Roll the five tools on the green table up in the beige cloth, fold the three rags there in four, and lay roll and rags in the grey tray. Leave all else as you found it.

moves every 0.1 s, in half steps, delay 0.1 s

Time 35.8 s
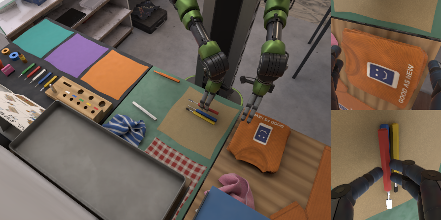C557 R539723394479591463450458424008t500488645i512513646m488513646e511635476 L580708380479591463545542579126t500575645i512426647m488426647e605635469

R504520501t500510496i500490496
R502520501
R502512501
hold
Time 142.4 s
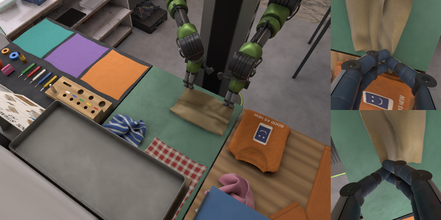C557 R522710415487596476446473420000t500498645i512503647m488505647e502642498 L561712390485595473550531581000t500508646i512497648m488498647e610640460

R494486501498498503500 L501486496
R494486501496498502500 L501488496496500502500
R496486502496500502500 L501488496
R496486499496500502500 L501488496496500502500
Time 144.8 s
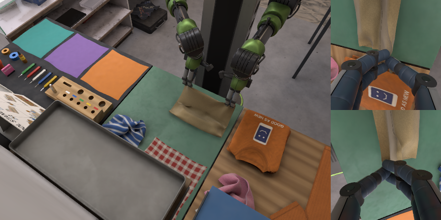C557 R520707415485595473447470421000t500498645i512503647m488505647e502642500 L561708388483594470549534580000t500508646i512497648m488498647e610640461

R496486495496500502500 L497484498498500503500
R496486495 L497484498496500502500
R496486495 L498486496496500502500
R496486495499500502500 L498486496496500502500
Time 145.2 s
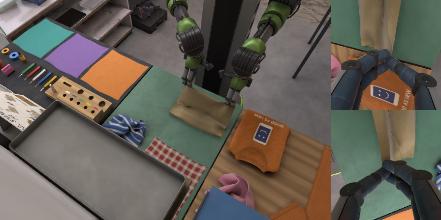C557 R520705413484595472447468421000t500498645i512503647m488505647e502642500 L561706387482593469549536580000t500508646i512497648m488498647e610640462

R496484495 L498484496496500502500
R496484495496500502500 L498484496496500502500
R496486495 L496484495496500502500
R496486495496500502500 L495486496496500502500
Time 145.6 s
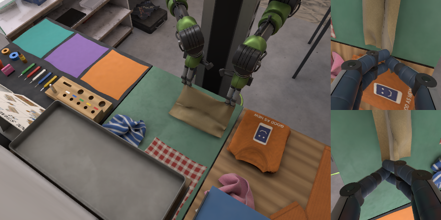C557 R519702412484594471448467422000t500498645i512503647m488505647e502642499 L560703386481592467549538579000t500508646i512497648m488498647e610640462

R496486495 L497484498496500502500
R496486495 L497486498
R498490496499500502500 L500488497
R498494499
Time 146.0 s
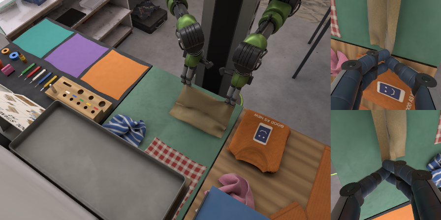C557 R518700411483594470448465422000t500498645i512503647m488505647e502642499 L560701385480592465548540578000t500508646i512497648m488498647e610640462

hold
hold
L500500503
R499500502 L499500502
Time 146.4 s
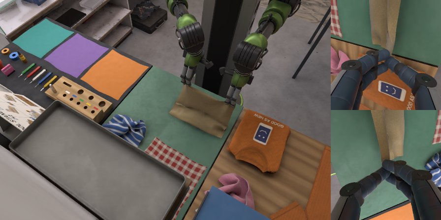C557 R518700411483594469448465422000t500498645i512503647m488505647e502642499 L560701385480591465548540578000t500508646i512497648m488498647e610640462

R494500491 L493500492
R487500480501500498500 L489498482500498500500
R483498472502500497500 L485498474503498500500
R483500470504500498500 L485500471
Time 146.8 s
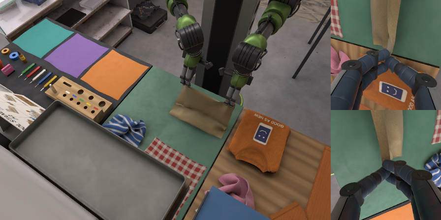C557 R517700409483594470448465422000t500498645i512503647m488505647e502642496 L558701383480592465548540578000t500508646i512497648m488498647e608640460

R481500468504500498500 L481500468503498500500
R481502468504500498500 L483500470
R481500468504500498500 L483500470503498500500
R483502470504500498500 L482500471
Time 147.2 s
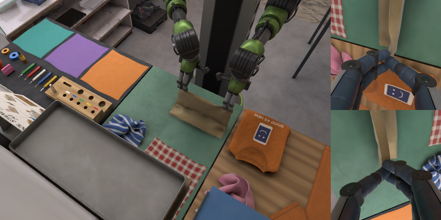C557 R513700403484595472447468421000t500498645i512503647m488505647e503641489 L555701377481592466547539579000t500508646i512497648m488498647e604641454

R483502467504500498500 L482504471504500498500
R480506467504500498500 L480506467504500498500
R479508464505500496500 L481510465505500496500
R478514466505500496500 L479512464
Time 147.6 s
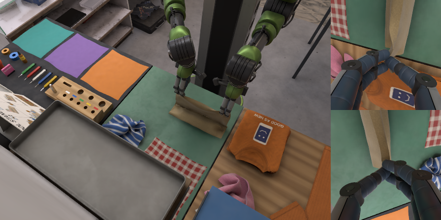C557 R510701397486596475447471420000t500498645i512503647m488505647e503641482 L552702372482593469547536580000t500508646i512497648m488498647e600642447

R478518466505500496500 L481516465504500498500
R478520466507500498500 L480520467504500498500
R480520467507500498500 L483522470505500496500
R483522470505500496500 L482522471505500496500
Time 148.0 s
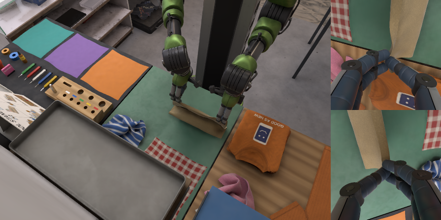C557 R506704391488597479446475419000t500498645i512503647m488505647e502639473 L549705365483594471548533581000t500508646i512497648m488498647e595642439

R483524472505500496500 L483522472506500495500
R484526475505500496500 L484524475508500496500
R485528476 L487526478509500494500
R487530478504500498500 L486528479509500494500
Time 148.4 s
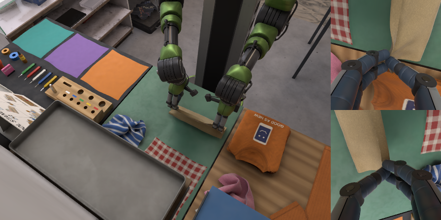C557 R503709385490598482446480418000t500498645i512503647m488505647e501636466 L546710360486596475549528583000t500507646i512497648m488498647e590641431

R489532479504500498500 L487530480509500494500
R489532482505500496500 L487532480509500494500
R489532484505500496500 L489532484509500494500
R491532486 L491530486509500494500
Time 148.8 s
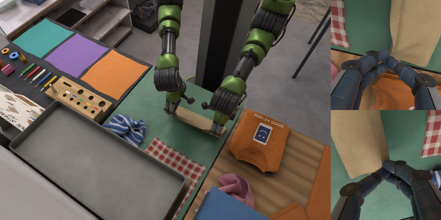C557 R501715382491598485446483418000t500498645i512503647m488505647e500633458 L544715357489598481549522584000t500507646i512497648m488498647e585638423

R493530490 L493528490508500496500
R494528491501500498500 L494526491508500496500
R495526494 L493524492507500498500
R495526494500500500500 L495524494505500496500
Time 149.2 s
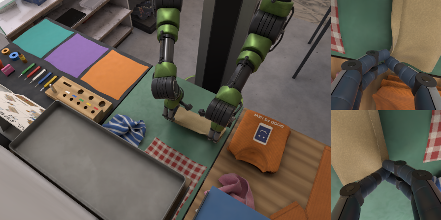C557 R500720379493599487445485418000t500498645i512503647m488505647e499630452 L542721354492599486550516585000t500507646i512497648m488498647e581636416

R495526494 L495524494505500496500
R496524495 L496524495505500496500
R497524498 L498524496507500498500
R498522499 L498522499507500498500
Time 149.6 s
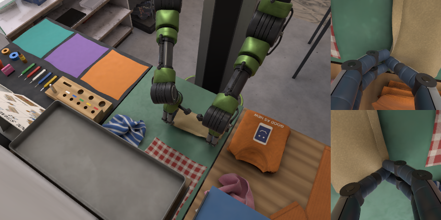C557 R499725378492599487445485418000t500498645i512503647m488505647e499627448 L542725353494599489550512586000t500507646i512497648m488498647e578634412

R499514502 L498514499
L500506500501500498500
hold
hold
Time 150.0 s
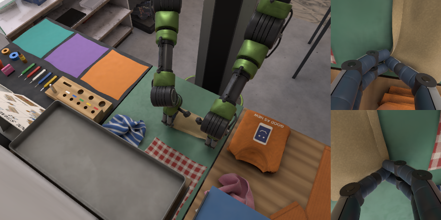C557 R499728377492599486446484418000t500498645i512503647m488505647e499625445 L541728352495600492550509586000t500507646i512497648m488498647e576631407

hold
L500498503
Rt500515492 Lt500486493
R500500500t500508495i500495497m500493496 Lt500492495i500506496m500505496
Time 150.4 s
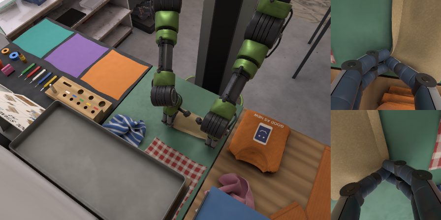C557 R499728378492599486446484418000t500498645i512503647m488505647e499625445 L541728353495600492550509586000t500507646i512497648m488498647e576631407

Rt500494499i500506499m500504499 Lt500503498i500494498m500494498
R499500502t500484500i500514500m500512499 L499500502t500511500i500486499m500486499
R499500502497500500500t500483500i500514500m500513500 Lt500512501i500485500m500484500
Rt500487501 L500500500t500510501i500488500
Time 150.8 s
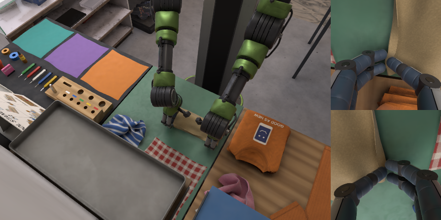C557 R499728377492599486446484418010t500486645i512513646m488513646e499625444 L541728352495600492550509586011t500515645i512487646m488487646e575631407

R499500502 L500500500t500504500i500494500m500494500
R499498502499500502500 Li500498500m500499500
hold
R502498501
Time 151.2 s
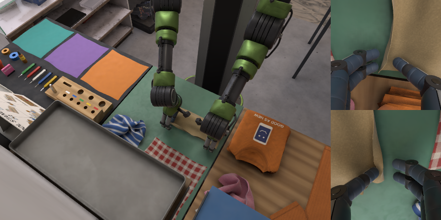C557 R499728377492599485446483418020t500481646i512518646m488518647e499625445 L541729352495600492550509586020t500519645i512482646m488482646e575631407

hold
hold
hold
R495498496497500500500 L496498495
R490498487496500502500 L491498488
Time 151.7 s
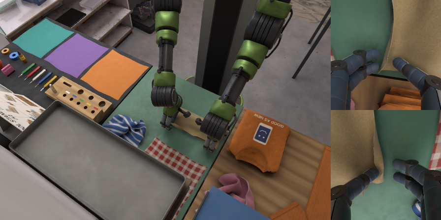C557 R499728377492599485446483418021t500481646i512518646m488518647e499625445 L541729352495600492550509586020t500519645i512482647m488482646e575630406

R487498480493500502500 L487498480497500500500
R487498480492500504500 L489498482
R489496482492500504500 L489498482496500502500
R489496484494500505500 L491498486
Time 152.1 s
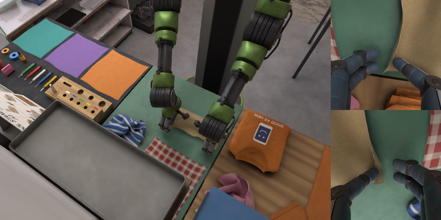C557 R497728373490598482446479418021t500481646i512518646m488518647e498624443 L539729349495599491550510586020t500519645i512482647m488482646e572627402

R491496486494500505500 L491496486
R492498487492500504500 L491496486497500500500
R492496487492500504500 L492496487496500502500
R491496488492500504500 L491496488
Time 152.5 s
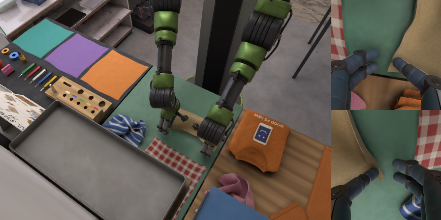C557 R495728370487597478447474419021t500481646i512518646m488518647e498623442 L537728346494599490550512586020t500519645i512482647m488482646e570625399

R492496491493500502500 L494498491
R495496494493500502500 L494496491498500503500
R496492495 L495492494496500502500
R498488496 L496488495495500504500
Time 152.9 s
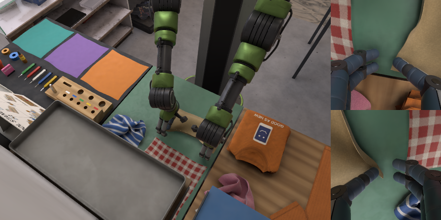C557 R494728368486595474447470421021t500481646i512518646m488518647e498624442 L536728343493599488550514586020t500519645i512482647m488482646e570624397

R497480498499500502500 L498482496493500502500
R497474498 L499476494492500504500
R497470498 L500470497492500504500
R498468499 L500468497492500504500
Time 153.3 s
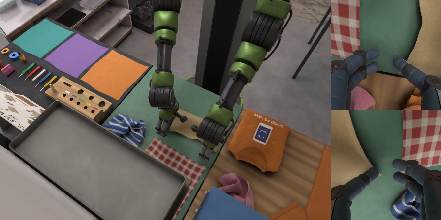C557 R493725367485595473447469421021t500481646i512518646m488518647e498625445 L536725342491598484550518585020t500519645i512482647m488482646e572627402

R499478502 L500476500
hold
hold
hold
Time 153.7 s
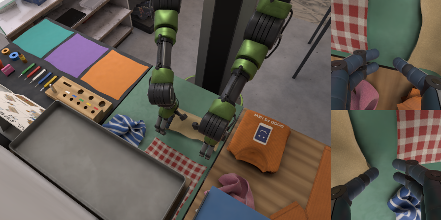C557 R493721367485595473447469421021t500481646i512518646m488518647e498626446 L536722341490598482549521584020t500519645i512482647m488482646e574629405

R512488507503498500500t500496500i500504500m500504500 L515490496499500502500
R526480512505498496500t500488500i500513500m500512500 L532480494496500502500
R537474518508498496500t500480500i500520500m500520500 L544474491495498504500
R540476520508498496500t500476500i500524500m500524500 L546472492494498505500
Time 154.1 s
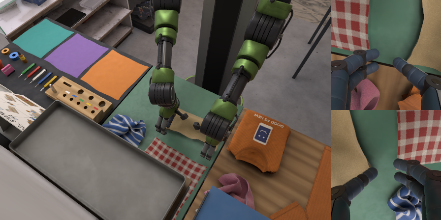C557 R496720367486596475448471420034t500474646i512525647m488525647e499627448 L539720340489598481549522584020t500519645i512482647m488482646e577632408

R540478520508498496500 L543474493494498505500
R540482517508498496500 L543476493493500502500
R538484516508498496500 L540480493493500502500
R536486515508498496500 L538482496493500502500
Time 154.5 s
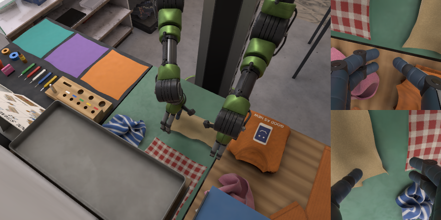C557 R503716371488597480448477418074t500454646i512545647m488545647e501628449 L546716339487596477548527584020t500519645i512482647m488482646e583635412

R538490513509498494500 L535484497495498504500
R539492515509498494500 L534486498495498504500
R538496513508498496500 L532488497
R538498513 L531490499496500502500
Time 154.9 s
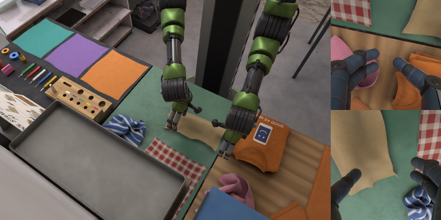C557 R509715373491598485448482416075t500453646i512545646m488545647e503628449 L552713338485595474547530583020t500519645i512482647m488482646e586636416

R538500513504498498500 L530490500
R538500513504498498500 L529492502497500500500
R538500513505498496500 L528492503
R537502511 L528492503497500500500
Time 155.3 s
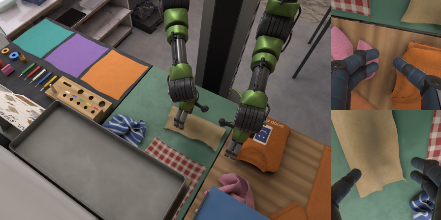C557 R516715375492599487449485415075t500453646i512545646m488545647e506628448 L558712337484595472547532583020t500519645i512482647m488482646e589637418

R537504511504500498500 L528492503
R537506511504500498500 L526494505
R537508511504500498500 L522496507
R537510511504500495500 L522496507497500500500
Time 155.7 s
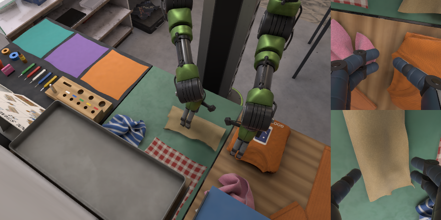C557 R523716376494599490449488415075t500453646i512545646m488545647e508627447 L562711338483594472546533582020t500519645i512482647m488482646e591638420

R537514511504498495500 L522496507
R534514508 L520496507
R522510507503498500500 L512496507
hold
